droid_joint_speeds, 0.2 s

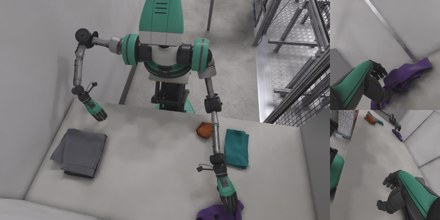R joints 43 104 -56 111 132 -48 -69, 381 -389 897, 1 1 -100, 53 85 1, 48, tips 15 16 124, 21 78 125, 4 78 125, -12 79 122, -27 81 109. L joints 47 20 -6 56 -20 -23 39, 771 422 900, 62 24 -75, -70 -25 -66, 44, tips 15 -18 124, 21 -76 125, 4 -76 125, -13 -77 122, -27 -79 109. Torso joints 244. Base. Camera 855 220 1950, -47 -16 -87, -20 98 -8

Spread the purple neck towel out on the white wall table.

[0.00, 0.00, 0.00, 0.00, 0.00, 0.00, 0.00, 0.50, 0.000, 0.000, 0.000, 0.000, 0.000, 0.000, 0.000, 0.000, 0.000, 0.000, 0.000, 0.000, 0.000, 0.000, 0.000, -0.01, -0.04, 0.04, -0.06, -0.09, 0.06, 0.04, 0.54, 0.000, 0.000, 0.000, 0.000, 0.000, 0.000, 0.000, 0.000, 0.000, 0.000, 0.000, 0.000, 0.000, 0.000, 0.000, 0.000, 0.000, 0.000, 0.00]
